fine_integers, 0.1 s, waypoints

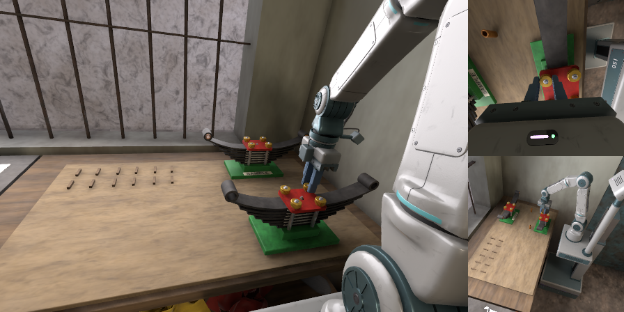R 403 -105 150, 0 0 -100, -100 8 0, 25. Base. Camera -32 256 462, 86 -27 -44, -25 -96 11
40325,-10462,14957,-21306,23071,-30,2548,0,0,0

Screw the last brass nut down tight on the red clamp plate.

40317,-10444,15025,-17571,26033,-32,2095,-13,-4,-6
